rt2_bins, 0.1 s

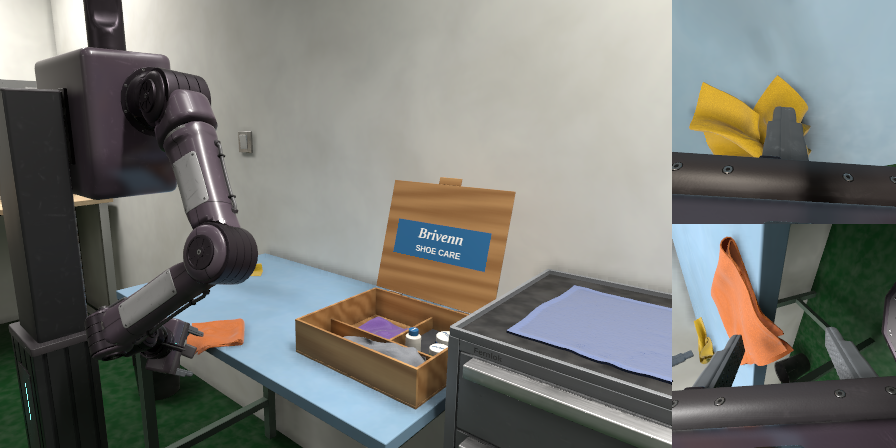R 141 -87 0, 74 34 -58, -52 -25 -82, 80. L 482 295 82, 11 -1 -99, -90 43 -10, 0. Base. Camera -363 -1035 523, 71 68 -21, 69 -72 0

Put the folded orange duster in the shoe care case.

0 133 130 128 128 127 128 61 128 128 128 128 128 128 255 128 128 128
